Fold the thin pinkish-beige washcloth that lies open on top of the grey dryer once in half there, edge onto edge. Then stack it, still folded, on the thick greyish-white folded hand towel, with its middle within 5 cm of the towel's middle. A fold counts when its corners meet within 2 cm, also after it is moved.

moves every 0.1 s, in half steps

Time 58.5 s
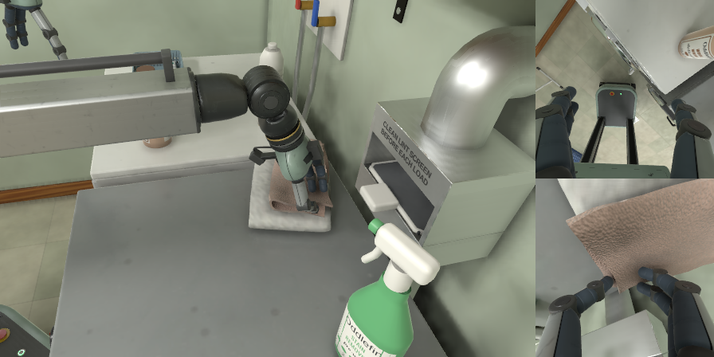C540 R528619381542590507521482596032t500476644i512526646m488524646e478565368 L381584453500600500586500449126t500575645i512426647m488426647e362531437

R500500506500508500500t500505499i500493499m500495499
R500500506498510500500t500504500i500493499m500496500
R500500506498512500500t500504500i500494499m500496500
R502502504502512500500t500504500i500494499m500496500
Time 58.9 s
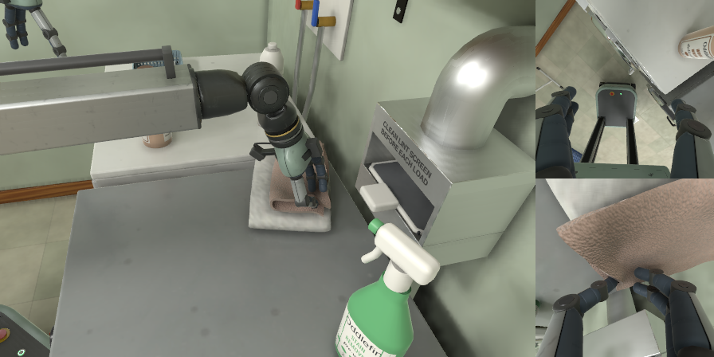C540 R528619382542590505527483595020t500482643i512520645m488518645e478565370 L381584453500600500586500449126t500575645i512426647m488426647e362531437

R502502504506514500500t500504499
R502502504510516503500t500504499i500495499m500496499
R500502504512518503500i500495499
R502502504512518501500t500503500m500497500
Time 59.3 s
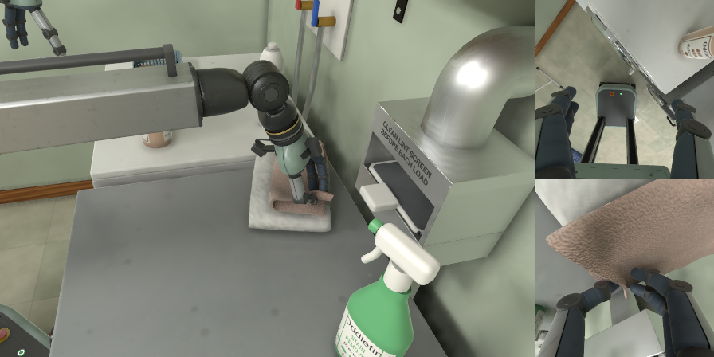C540 R528619383542591505535479591012t500486643i512516645m488514645e478565371 L381584453500600500586500449126t500575645i512426647m488426647e362531437

R502502504512516501500i500497500
R502502502510512501500t500502500i500497500m500498500
Rt500502500i500497500m500497500
Rt500503500i500497500
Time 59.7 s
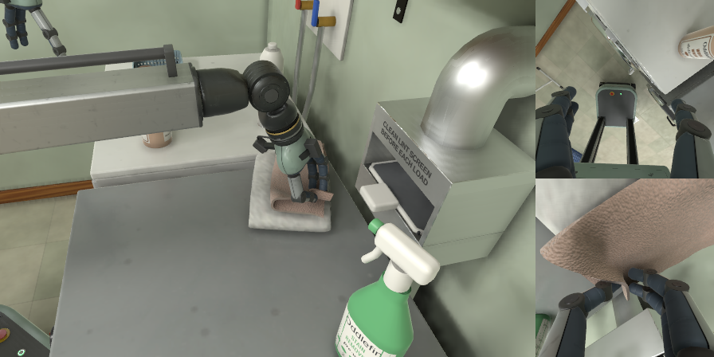C540 R528619384542590507542474587007t500488643i512512645m488512645e479565371 L381584453500600500586500449126t500575645i512426647m488426647e362531437

Rm500497500
Rt500503499i500497500m500497499
Rt500504499i500497500m500497499
Ri500496499m500497499
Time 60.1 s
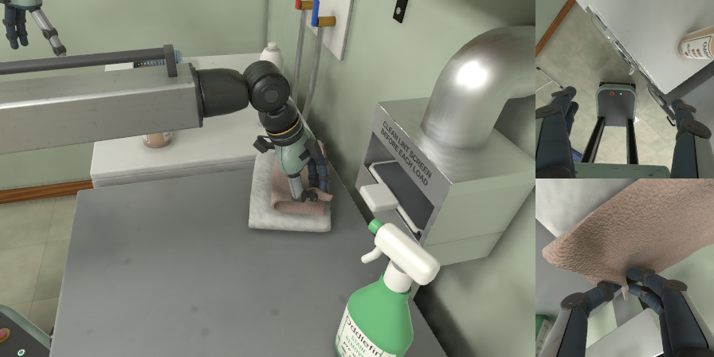C540 R528619384542590507542474587003t500490643i512511645m488510645e479565371 L381584453500600500586500449126t500575645i512426647m488426647e362531437

hold
R500498498t500503499i500496499m500497500
R500496498
R500494498
R500492498t500504499i500496499m500497499
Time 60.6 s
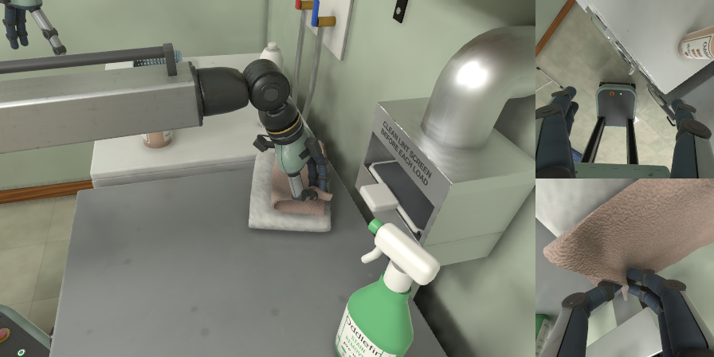C540 R528619384542590507542474587002t500490643i512511645m488509645e478564371 L381584453500600500586500449126t500575645i512426647m488426647e362531437

Ri500496499
Rm500497499
R502498496i500495499m500496499
hold
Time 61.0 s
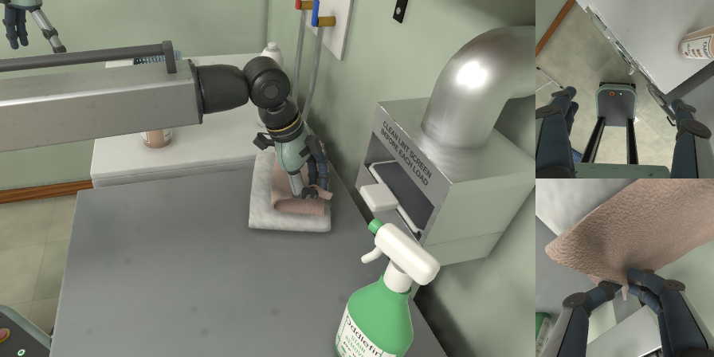C540 R528618384542590507542474587002t500490644i512510646m488509645e478564371 L381584453500600500586500449126t500575645i512426647m488426647e362531437

Rt500505499
Rt500505498i500495498
hold
R500502498t500505498i500494498m500495498
hold
R498502496
R497502492
R493500486t500506498
R489500479
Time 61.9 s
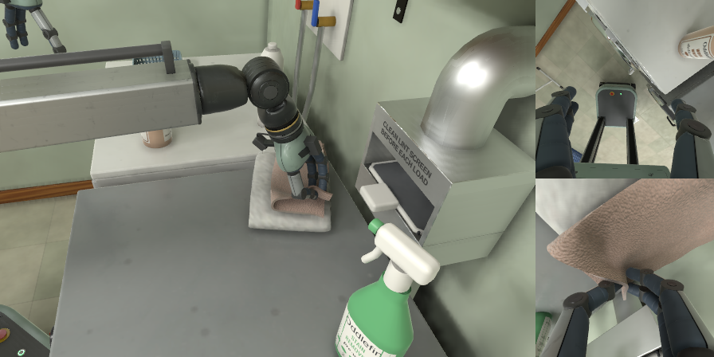C540 R527617383542590507542474587002t500490644i512510646m488509646e478564370 L381584453500600500586500449126t500575645i512426647m488426647e362531437

R485500477
R486500475
R487500477
R489500481
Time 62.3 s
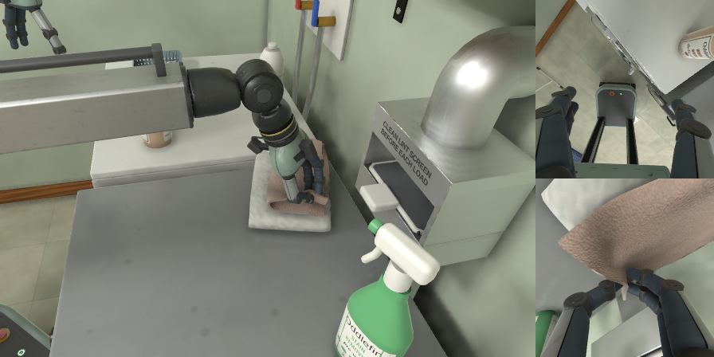C540 R525617380542590507542474587001t500491644i512510646m488509646e476563367 L381584453500600500586500449126t500575645i512426647m488426647e362531437

R493500487
R497502492
R498502494
hold
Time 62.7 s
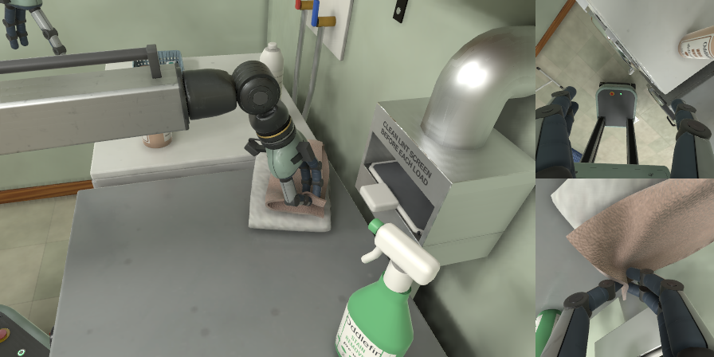C540 R524617379542590507542474587001t500491644i512510647m488509646e475563366 L381584453500600500586500449126t500575645i512426647m488426647e362531437

hold
hold
R499502492492492499500t500505498i500495498m500496499
R499502488484486499500t500499500i500500499m500501500
R499504486482480499500t500493501i500505500m500506501
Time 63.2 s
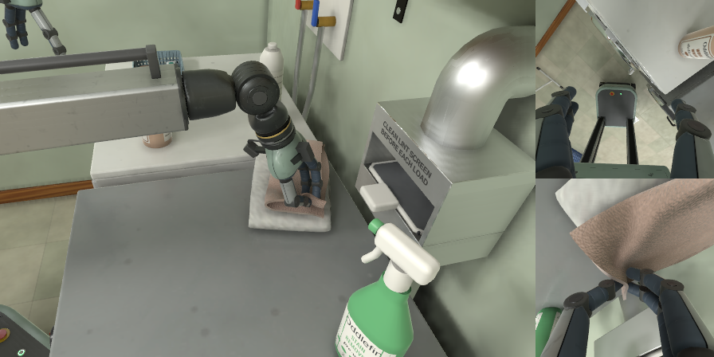C540 R524617378542590505539477589002t500490644i512510646m488509646e474563366 L381584453500600500586500449126t500575645i512426647m488426647e362531437

R499504486482480499500t500492501i500506500m500508501
R499504486486480499500t500488501i500510500m500511500
R499502486490484499500t500494500i500506500m500506500
R501502482492486501500t500493500i500507500m500507500
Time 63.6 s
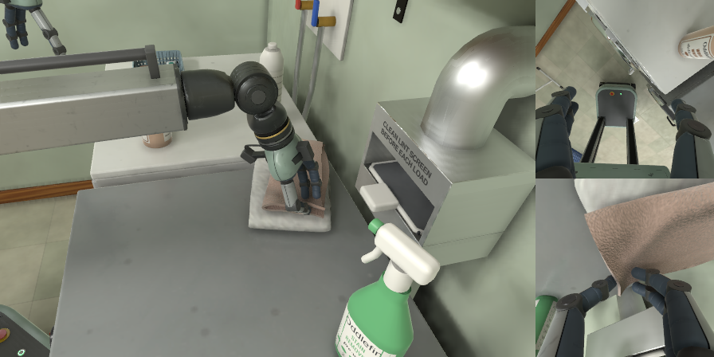C540 R524618376543590502529484594021t500480645i512518646m488518646e474564366 L381584453500600500586500449126t500575645i512426647m488426647e362531437

R501502478494488502500t500495500i500506500m500505500
R500502474494490500500
R498500470t500497500i500504500m500504500
R496500464498496500500t500498500
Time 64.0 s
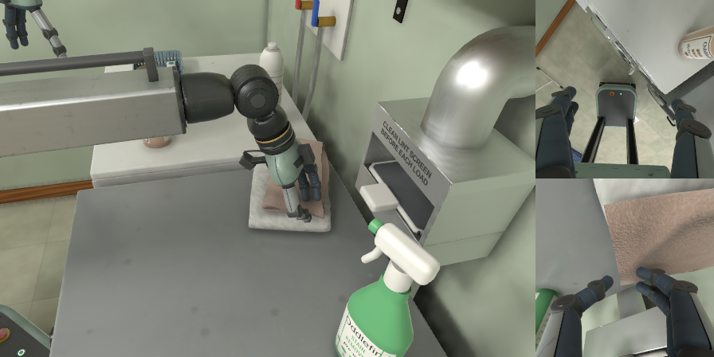C540 R524618373542591501524487596031t500475645i512523646m488523646e474564364 L382584453500600500586500449126t500575645i512426647m488426647e362531437

R497496456498496500500t500497500i500503500m500503500
R497488452
R495478452498496500500t500497500i500503500m500503500
R492460463498496502500
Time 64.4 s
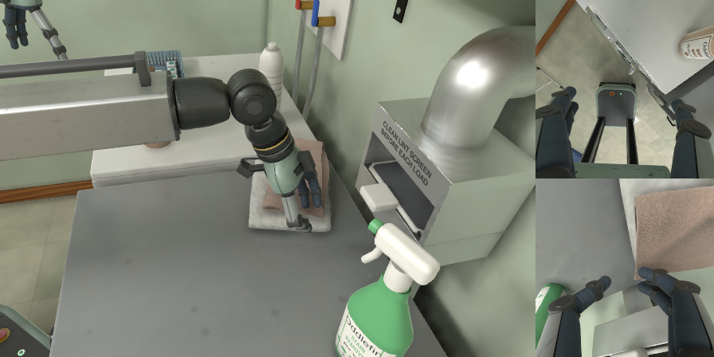C540 R523616366542591501522489597037t500472645i512527646m488526646e473562358 L382584453500600500586500449126t500575645i512426647m488426647e362531437

R487446481498494502500t500497500i500503500m500503500
R481438509498492504500
R474436532498492506500t500497500i500503500m500503500
R471440550497492508500
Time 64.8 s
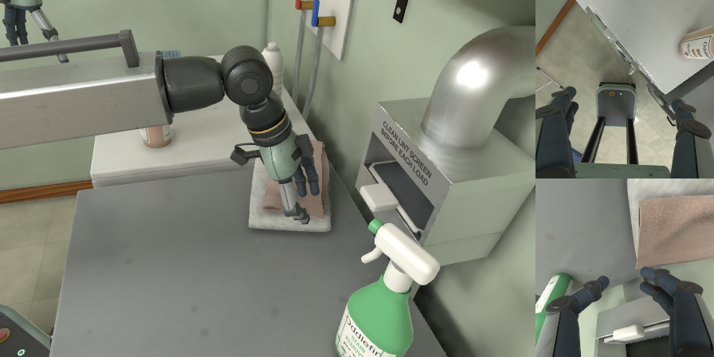C540 R521608365541591501519490598042t500470645i512529646m488529647e471554358 L381584453500600500586500449126t500575645i512426647m488426647e362531437

R468444558497492508500t500498500i500502500m500503500
R470450560497492508500m500502500
R470454556498492506500t500498500i500502500m500502500
R475462550500492506500
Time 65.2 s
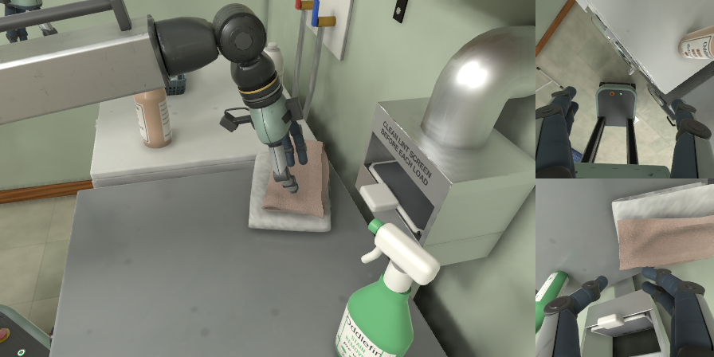C540 R516599374537593502515492599046t500468645i512531646m488531647e469546366 L381584453500600500586500449126t500575645i512426647m488426647e362531437

R477466545500494506500
R481470539m500501500
R484476531500496504500
R489484519
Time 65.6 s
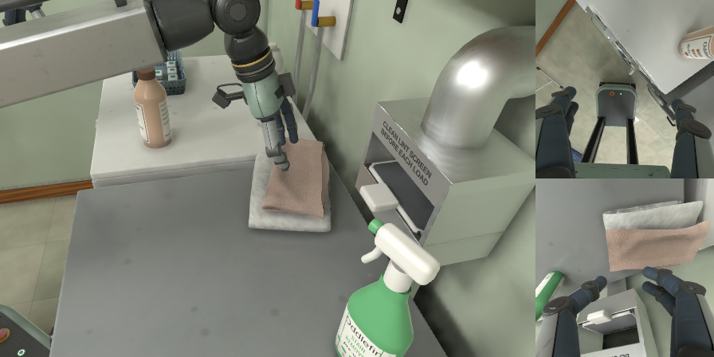C540 R511593383535594502512493599049t500466645i512532646m488532647e467541371 L381584453500600500586500449126t500575645i512426647m488426647e362531437

R493490510
hold
hold
hold
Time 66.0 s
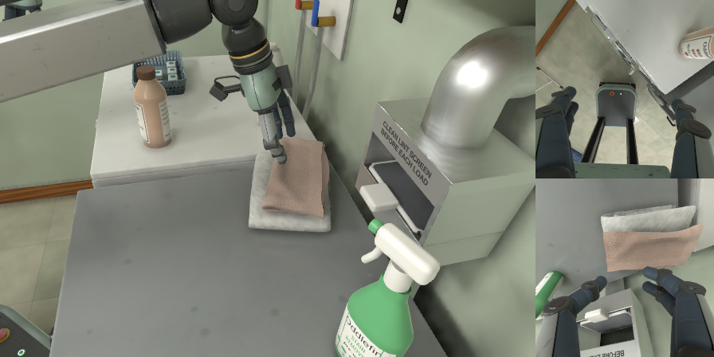C540 R510592384534594502511493599049t500466645i512532646m488533647e467540373 L381584453500600500586500449126t500575645i512426647m488426647e362531437

hold
R502502498
hold
hold
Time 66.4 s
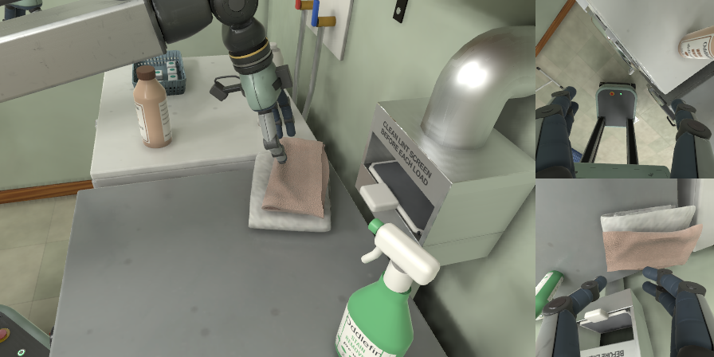C540 R511592384534594503511493599049t500466645i512532646m488533647e467540373 L381584453500600500586500449126t500575645i512426647m488426647e362531437

hold
hold
hold
hold
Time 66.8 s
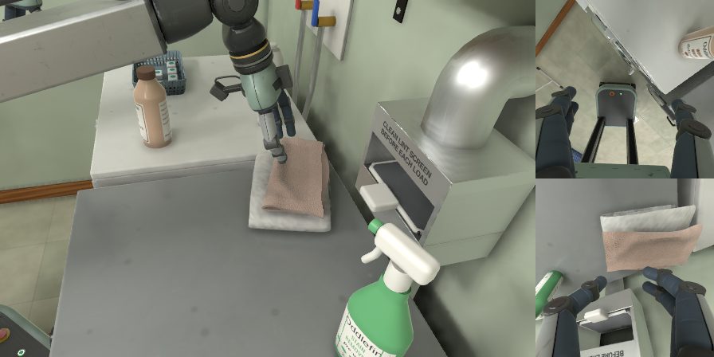C540 R511592384534594503511493599049t500466645i512532646m488533647e467540373 L381584453500600500586500449126t500575645i512426647m488426647e362531437

done
